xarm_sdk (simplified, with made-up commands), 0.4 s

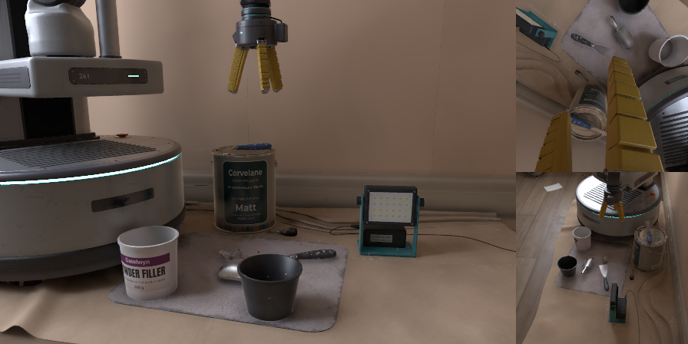R 400 271 380, 2 1 -100, -7 -100 -1, 89. Camera 1031 -414 402, -66 72 -21, 73 68 -1
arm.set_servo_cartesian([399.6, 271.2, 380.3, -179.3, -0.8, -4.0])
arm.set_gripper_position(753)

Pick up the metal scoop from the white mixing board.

arm.set_servo_cartesian([442.0, 244.6, 307.0, -173.9, -4.2, -24.9])
arm.set_gripper_position(338)
